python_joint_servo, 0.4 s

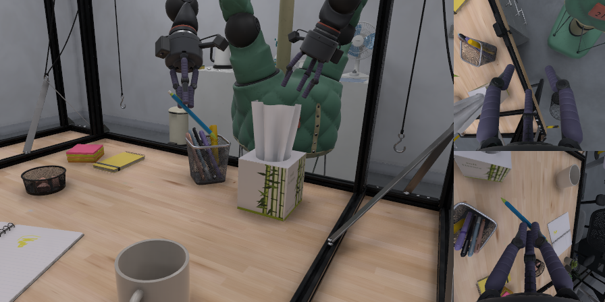R joints 34 -5 34 103 43 5 15, 504 -449 211, 61 -7 -79, 79 -10 61, 10. L joints -32 36 0 116 11 38 74, 367 -130 213, -19 -35 -92, -77 63 -8, 59. Torso joints 202. Camera 1249 -557 348, -92 25 -31, 25 97 2
right.servo_j([0.594, -0.081, 0.592, 1.799, 0.743, 0.088, 0.266])
right.gripper.move(0.010)
left.servo_j([-0.554, 0.628, 0.000, 2.020, 0.188, 0.656, 1.297])
left.gripper.move(0.059)
torso.move(0.202)

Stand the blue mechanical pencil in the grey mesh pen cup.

right.servo_j([0.528, -0.247, 0.695, 1.918, 0.624, -0.118, 0.090])
right.gripper.move(0.000)
left.servo_j([-0.555, 0.629, -0.001, 2.019, 0.188, 0.657, 1.297])
